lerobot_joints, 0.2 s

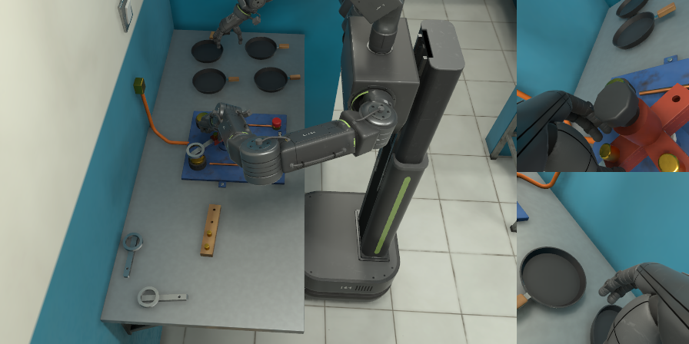R joints 109 82 -124 105 81 -38 12, 502 -394 117, 0 0 -100, 97 26 0, 68, tips 13 -1 105, 20 80 105, 5 80 105, -8 34 55, -18 33 50. L joints 95 31 -116 104 63 -34 41, 513 19 83, 0 0 -100, -66 75 0, 36, tips 13 -16 105, 20 -65 105, 5 -65 106, -9 -35 52, -18 -33 47. Torso joints 718. Base. Camera 321 1041 1279, 3 -59 -81, -100 -5 0
{"right_j1.pos": 109.0, "right_j2.pos": 82.1, "right_j3.pos": -124.0, "right_j4.pos": 105.2, "right_j5.pos": 80.9, "right_j6.pos": -37.9, "right_j7.pos": 12.1, "right_grip.pos": 84, "right_thumb_x.pos": 12.8, "right_thumb_y.pos": -0.8, "right_thumb_z.pos": 104.5, "right_index_x.pos": 19.7, "right_index_y.pos": 79.6, "right_index_z.pos": 105.4, "right_middle_x.pos": 5.1, "right_middle_y.pos": 79.6, "right_middle_z.pos": 105.2, "right_ring_x.pos": -8.2, "right_ring_y.pos": 33.8, "right_ring_z.pos": 55.3, "right_little_x.pos": -17.7, "right_little_y.pos": 32.8, "right_little_z.pos": 50.4, "left_j1.pos": 95.1, "left_j2.pos": 31.1, "left_j3.pos": -115.9, "left_j4.pos": 104.2, "left_j5.pos": 62.6, "left_j6.pos": -34.4, "left_j7.pos": 41.2, "left_grip.pos": 45, "left_thumb_x.pos": 12.5, "left_thumb_y.pos": -15.8, "left_thumb_z.pos": 104.6, "left_index_x.pos": 19.9, "left_index_y.pos": -64.5, "left_index_z.pos": 105.4, "left_middle_x.pos": 5.1, "left_middle_y.pos": -64.7, "left_middle_z.pos": 105.6, "left_ring_x.pos": -8.6, "left_ring_y.pos": -34.6, "left_ring_z.pos": 52.5, "left_little_x.pos": -18.2, "left_little_y.pos": -33.4, "left_little_z.pos": 46.6, "t1.pos": 718.0, "forward.pos": 0.0, "left.pos": 0.0, "turn_left.pos": 0.0}

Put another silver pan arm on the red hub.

{"right_j1.pos": 109.1, "right_j2.pos": 82.2, "right_j3.pos": -124.0, "right_j4.pos": 105.2, "right_j5.pos": 80.9, "right_j6.pos": -37.9, "right_j7.pos": 12.1, "right_grip.pos": 84, "right_thumb_x.pos": 12.9, "right_thumb_y.pos": -1.1, "right_thumb_z.pos": 104.5, "right_index_x.pos": 19.7, "right_index_y.pos": 79.7, "right_index_z.pos": 105.3, "right_middle_x.pos": 5.2, "right_middle_y.pos": 79.3, "right_middle_z.pos": 105.2, "right_ring_x.pos": -8.2, "right_ring_y.pos": 33.8, "right_ring_z.pos": 55.1, "right_little_x.pos": -17.5, "right_little_y.pos": 32.8, "right_little_z.pos": 50.6, "left_j1.pos": 97.0, "left_j2.pos": 31.6, "left_j3.pos": -116.0, "left_j4.pos": 104.9, "left_j5.pos": 65.2, "left_j6.pos": -34.6, "left_j7.pos": 39.7, "left_grip.pos": 43, "left_thumb_x.pos": 12.7, "left_thumb_y.pos": -15.7, "left_thumb_z.pos": 104.6, "left_index_x.pos": 19.8, "left_index_y.pos": -63.7, "left_index_z.pos": 105.5, "left_middle_x.pos": 5.1, "left_middle_y.pos": -62.8, "left_middle_z.pos": 105.7, "left_ring_x.pos": -8.6, "left_ring_y.pos": -34.2, "left_ring_z.pos": 53.6, "left_little_x.pos": -18.0, "left_little_y.pos": -33.3, "left_little_z.pos": 47.7, "t1.pos": 717.8, "forward.pos": 0.0, "left.pos": 0.0, "turn_left.pos": 0.0}
